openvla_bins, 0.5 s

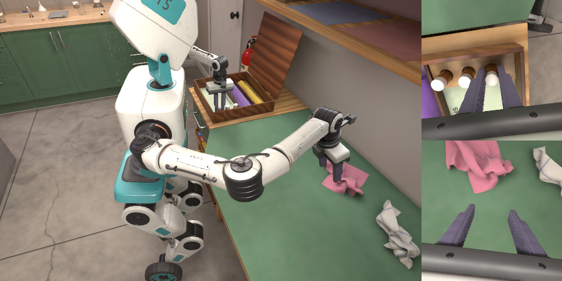R 409 103 869, 36 62 70, 32 62 -71, 63. L 47 -162 1348, 1 76 66, -95 22 -23, 23. Base. Camera 812, -1 -75 -66

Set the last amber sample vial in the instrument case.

128 128 128 128 128 128 125 128 131 130 128 128 128 67 128 128 128
